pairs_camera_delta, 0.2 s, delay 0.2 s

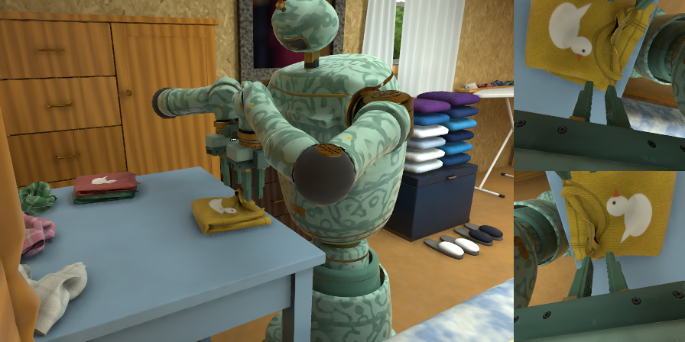R -62 23 970, 6 97 24, -86 17 -47, 20. L -9 53 876, -1 94 35, 87 -17 47, 19. Base. Camera 1204, -1 -95 -30

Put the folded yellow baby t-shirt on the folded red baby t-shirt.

R: position x=-21 y=-2 z=-13 rotation rx=+0.0 ry=-0.2 rz=+0.7 | L: position x=-19 y=-2 z=-14 rotation rx=-0.1 ry=-0.1 rz=+0.5
